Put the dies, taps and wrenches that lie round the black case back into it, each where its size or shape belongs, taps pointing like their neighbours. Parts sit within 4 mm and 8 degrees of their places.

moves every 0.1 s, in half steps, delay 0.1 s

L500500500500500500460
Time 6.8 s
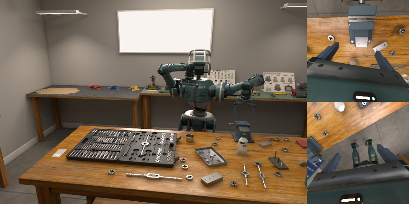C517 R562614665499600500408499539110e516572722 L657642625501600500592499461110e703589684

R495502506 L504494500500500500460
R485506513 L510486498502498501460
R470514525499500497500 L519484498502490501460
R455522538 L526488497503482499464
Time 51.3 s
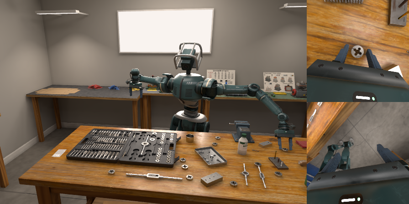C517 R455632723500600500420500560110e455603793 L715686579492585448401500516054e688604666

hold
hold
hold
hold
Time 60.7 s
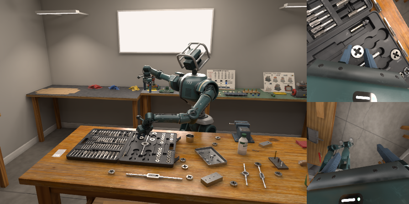C517 R480632772500600500454500589110e511603836 L470681619469585542581500558037e561637610

hold
hold
L500500500
L500502500500500500510
L500502500500500500508
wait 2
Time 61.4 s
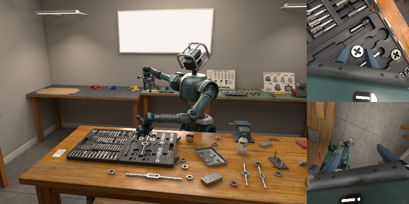C517 R480632772500600500454500589110e511603836 L470681619469585542581500558045e560637610

hold
L500492500
L500482500
L500470500
L500462500500500500509
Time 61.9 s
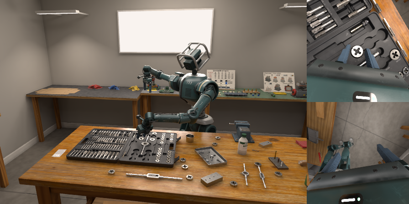C517 R480632772500600500454500589110e511603836 L470680619470585542581500558045e560637610

L500466500
L500478500
L500488500
hold
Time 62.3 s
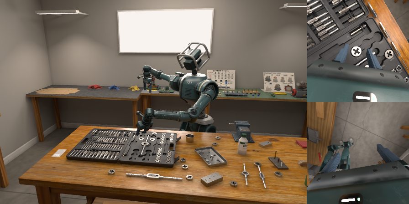C517 R480632772500600500454500589110e511603836 L470673619469585542581500558054e560634609

hold
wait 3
B497502500
B487509500
B475516500
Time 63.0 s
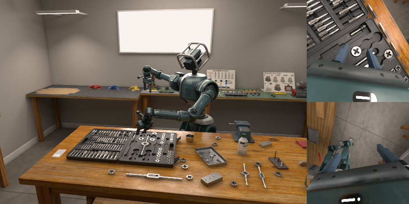C517 R480633772501600500454501589110e511603835 L470673618470585542581500558054e561634609

B469520499
B473518499
B484511500
hold
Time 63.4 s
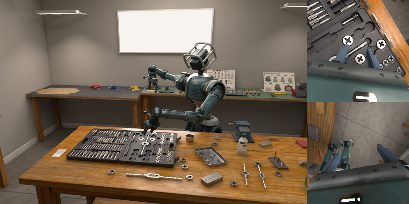C517 R494632771500600500454500589110e525603834 L485672617469585542581500558054e574634607

hold
hold
hold
hold
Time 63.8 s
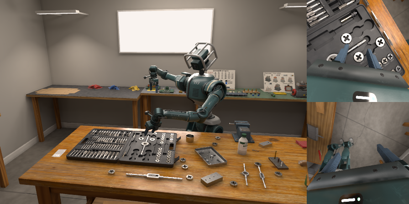C517 R495633771500600500454501589110e526603834 L485673617470585542581500558054e575634607

hold
L500498500
L506490496500498500500
L519482489500496500500
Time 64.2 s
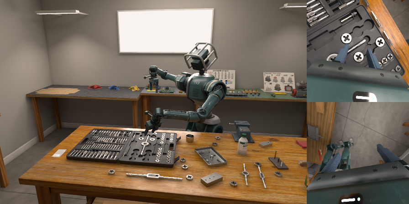C517 R495632771500600500454500589110e526603834 L485672617470585542581500558054e575634607

L538484477500490500500
L557490466499482497500
L576494455499474497500
L587496449499470497500
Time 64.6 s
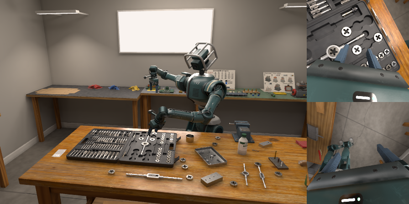C517 R495632771500600500454501589110e526603834 L495669611466586538575500567054e590636599

L594498446499466497500
L594500446499464497500
L594502446499466497500
L594502444499466497500
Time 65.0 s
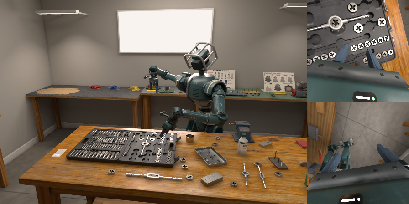C517 R495632771500600500454501589110e526603834 L513669601459587528557500582054e608635594

L593500443499466497500e606454488
L593500443500464496500e606440494
L594500444500464496500
L596500445499464497500
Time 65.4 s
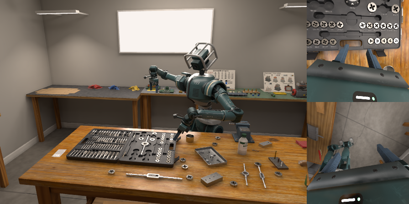C517 R495632771500600500454501589110e526603834 L534669589455588516534500594054e632626592

L597500443499464497500
L595500442500466496500
L596500440500466496500
L596500440500464496500
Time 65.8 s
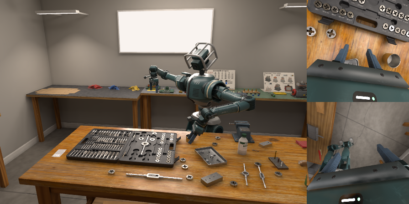C517 R495632771500600500454501589110e526603834 L555669577455589504508500600054e651606595

L598500441500464496500
L597500443500464496500
L595500442500464496500
L597500443500464496500
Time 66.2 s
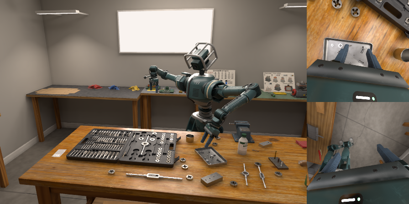C517 R495632771500600500454500589110e526603834 L576669564458590492481500598054e658587602

L598500441502464496500
L598500441502464496500
L597500443502464496500
L597500443502464496500
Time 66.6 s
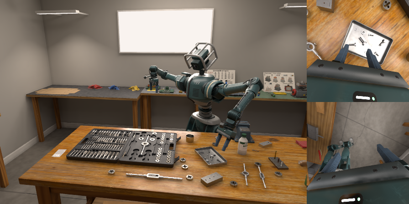C517 R495632771500600500454500589110e526603834 L600669550465592481452500588054e664580609

L597500443502464496500
L597500443502464496500
L597500443502464496500
L597500443502464496500
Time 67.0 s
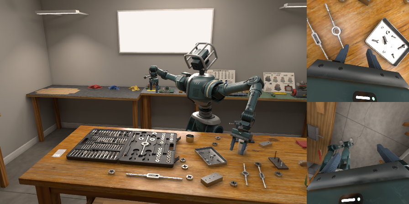C517 R495632771500600500454501589110e526603834 L621669538473593474430500571054e665580610

L595502442501464498500
L595500442501464498500
L594500444504464497500
L594502444504464497500
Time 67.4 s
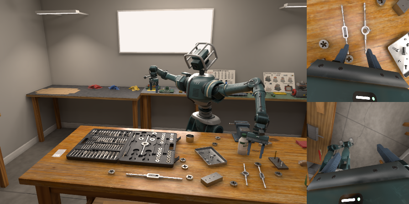C517 R495632771500600500454501589110e526603834 L642669526482593469413500549054e665584608

L586506448501468498500
L578508454501470498500
L567516459501474498500
L554526467501478498500
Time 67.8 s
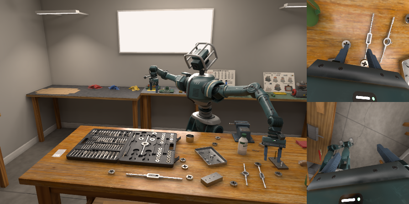C517 R495632771500600500454501589110e526603834 L659670516490594468404500530054e663591604

L536532477501484498500
L519534489501488498500
L507530495
L503522499500496500500
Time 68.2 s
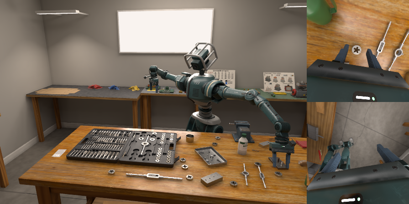C517 R495632771500600500454501589110e526603834 L667676511494595468401500517054e658600599

L500512500
L500504500
hold
hold
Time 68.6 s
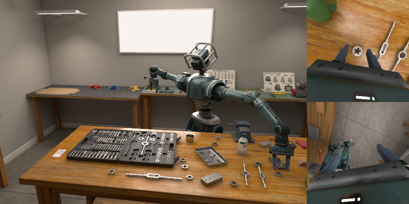C517 R495632771500600500454500589110e526603834 L667679511495595468401500515054e657603598

hold
L499508502
L497516505
L495520506
L498518504499500497500
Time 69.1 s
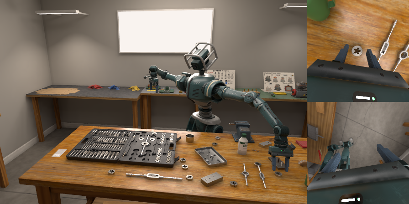C517 R495632771500600500454500589110e526603834 L667682512495595468401500515054e657603598

L498518504
L499518502
L500518500
L499516497
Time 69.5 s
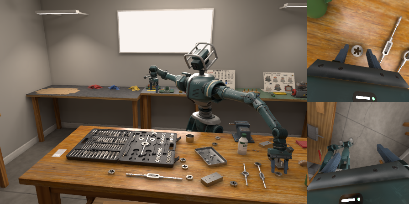C517 R495632771500600500454500589110e526603834 L667686512496595468401501515054e657604598

L498510499
hold
L502500501
L502500501500500500475
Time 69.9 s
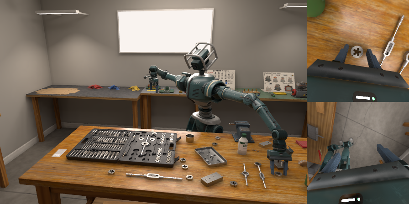C517 R495632771500600500454500589110e526603834 L666687512496595468401501515054e656605598

hold
hold
hold
hold
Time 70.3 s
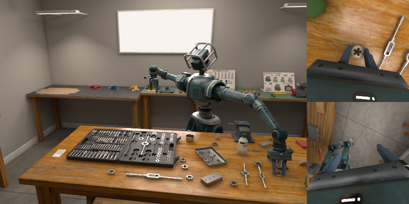C517 R495632771500600500454500589110e526603834 L667687512496595468401501515037e656605598

hold
hold
L500500500500500500490
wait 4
L500490500
L500476500
L500454500
L500438500501500503500
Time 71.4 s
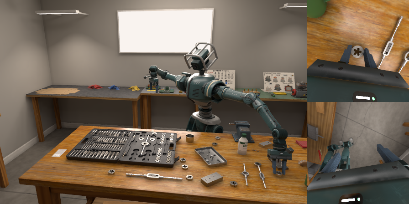C517 R495632771500600500454500589110e526603834 L667684512496595468401501515037e657602599

L502432501
L499438502
L499454502
L500470500
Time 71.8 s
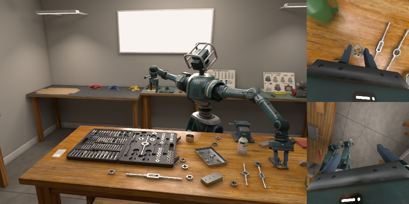C517 R495632771500600500454500589110e526603834 L667672512495595468401500515037e660596601

L500486500
L500496500
hold
hold
B501499496
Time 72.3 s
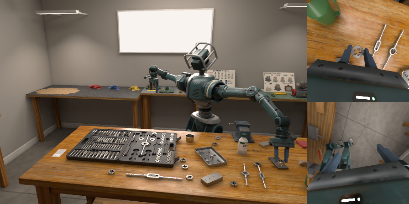C517 R495632771500600500454500589110e526603834 L667667512495595468401500515037e660595602

B504498485
B508496468
B512495453
B515493441
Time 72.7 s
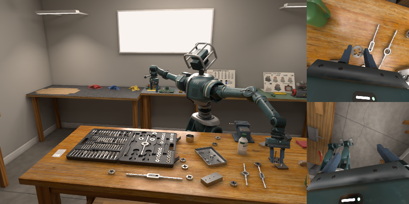C517 R496632776500600500459500591110e529603837 L655668510493595468402499520037e653595599

B516492434
B517491431
B516492433
L500498500 B515493440
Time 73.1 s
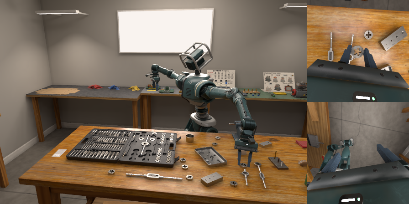C517 R500632796500600500477500597110e545603850 L605668504487595470408500538037e620595592

B512494451
B508496465
B504498481
hold
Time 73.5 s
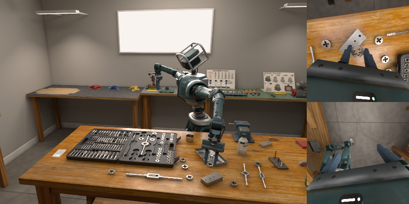C517 R506633811500600499492501600110e559603857 L566667506483595473414500552037e594595591

hold
hold
hold
hold
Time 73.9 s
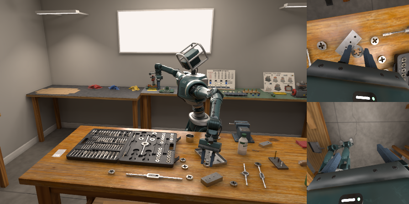C517 R507632812500600500493500600110e560603858 L564668506483595473415500553037e593595591

hold
hold
L496490505
L486482511
L466482523500506500500
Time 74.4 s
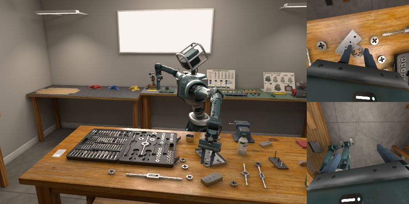C517 R507632812500600500493500600110e560603858 L563667507483595473415500553037e593594591

L448488537500514500500
L435492546500524500500
L428496551500532500500
L424498554500536500500
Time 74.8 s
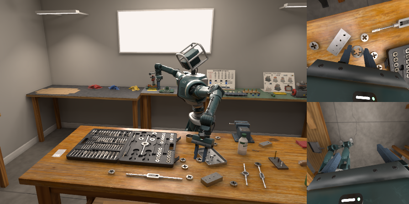C517 R507632812500600500493500600110e560603858 L553664514480595474421500561037e594589593

L422498555500536500500
L422498555500536500500
L423500556502538501500
L423502556502538501500
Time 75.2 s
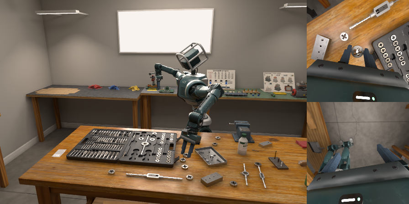C517 R507632812500600500493500600110e560603858 L536663526475595480440501580037e594587593

L423500553500538500500
L423500553500536500500
L423500556499536502500
L423500556499538502500
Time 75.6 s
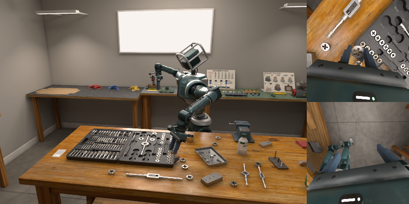C517 R507632812500600500493500600110e560603858 L519664537470595489465500594037e590592591

L423500556500538500500
L423500553502536501500
L423500553502536501500
L424500554500538500500
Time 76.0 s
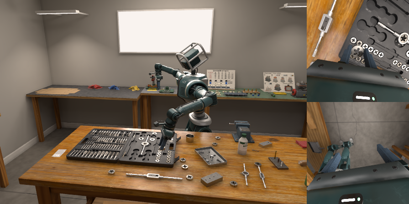C517 R507632812500600500493500600110e560603858 L502664549468595498493500600037e584601589

L423500556500538500500
L422498555500536500500
L422498555499536502500
L424502554499536502500
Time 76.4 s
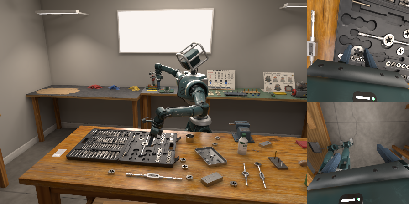C517 R507632812500600500493500600110e560603858 L485664561469595507521500598037e570618590

L425506552500536500500
L431514549500534500500
L441522542499530502500
L458532531497526501500
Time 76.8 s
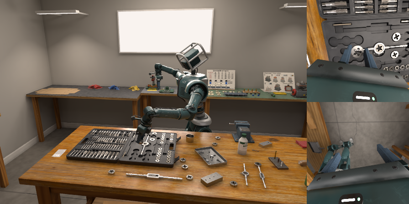C517 R507632812500600500493500600110e560603858 L469665572471595515546499589037e552625596

L472538520498522499500
L484540510500516500500
L494538504500512500500
L500530500
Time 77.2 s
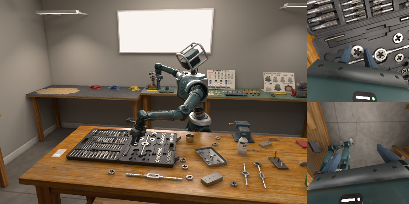C517 R507632812500600500493500600110e560603858 L462673577474595520560500580037e543627601

L500520500500502500500
hold
L500502500
hold
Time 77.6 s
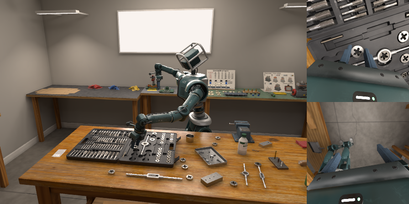C517 R507632812500600500493500600110e560603858 L462678577475595520563500578037e542629602

hold
L501500498
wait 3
L504506495
L509512491
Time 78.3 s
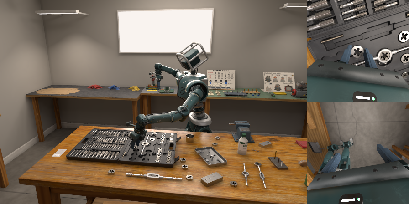C517 R507632812500600500493500600110e560603858 L462678577475595520563500578037e542629602

L508516493
L504514497
hold
hold
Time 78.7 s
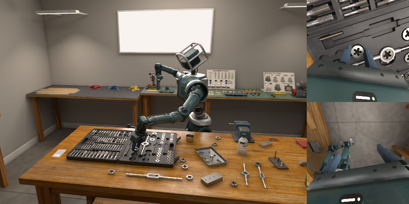C517 R507632812500600500493500600110e560603858 L464681576475595520563500578037e542630602

L499502502500502500500
hold
hold
L500498500
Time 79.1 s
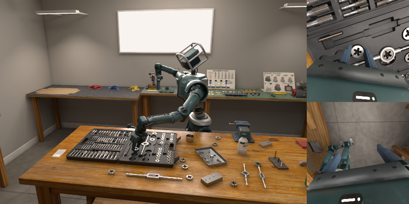C517 R507632812500600500493500600110e560603858 L464681576475595520563500577037e542630602

L500494500
L498492499
hold
L499502502
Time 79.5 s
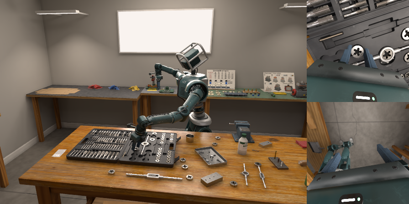C517 R507632812500600500493500600110e560603858 L463680576475595520563500577037e542629602

L500508500
L500508500
L500506500
hold
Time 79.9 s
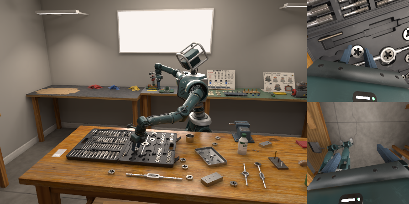C517 R507632812500600500493500600110e560603858 L463682576475595520563500577037e542630602

hold
hold
L500500500500500500510
L500500500500500500508
hold
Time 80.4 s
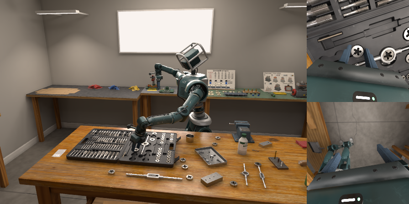C517 R507632812500600500493500600110e560603858 L463682576475595520563500577045e542630602

hold
L500496500
L500490500
L500484500
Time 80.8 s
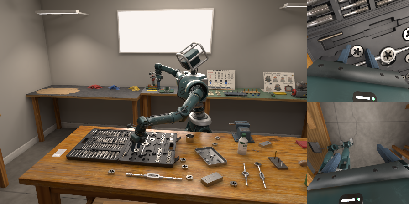C517 R507632812500600500493500600110e560603858 L463681576475595521563500577045e542630602

L500480500
L500482500
L501488498
L501494498
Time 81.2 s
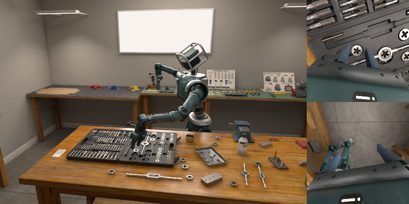C517 R507632812500600500493500600110e560603858 L463678576475595520563500577045e542629602

L500496500
hold
hold
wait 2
L504492495500498500509
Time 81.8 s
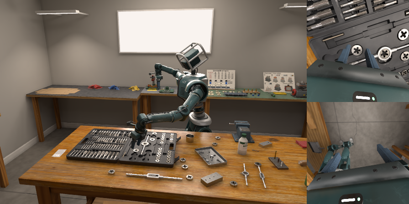C517 R507632812500600500493500600110e560603858 L463677576475595520563500577045e542628602

L512484488500496500500
L527484477502490501500
L539488466503482504500e552492472
L550492453503472504500
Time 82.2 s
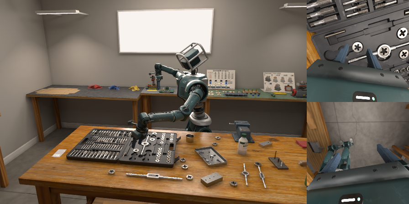C517 R507632812500600500493501600110e560603858 L467674572473594519559500581054e549627598

L558496446503466504500
L560498445502464505500
L561500443502464505500
L561500443502464505500
